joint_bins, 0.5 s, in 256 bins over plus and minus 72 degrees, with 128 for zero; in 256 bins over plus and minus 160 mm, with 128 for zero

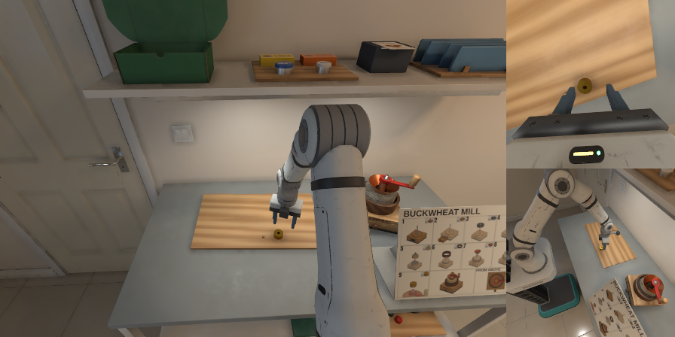R joints -1 39 108 -1 33 22, 577 10 85, 1 -1 -100, -34 -94 1, 59. Torso joints 599. Base. Camera 10 148 784, 79 -3 -61, -3 -100 0

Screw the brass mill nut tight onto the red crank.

126 130 128 129 126 125 136 128 128 128 128
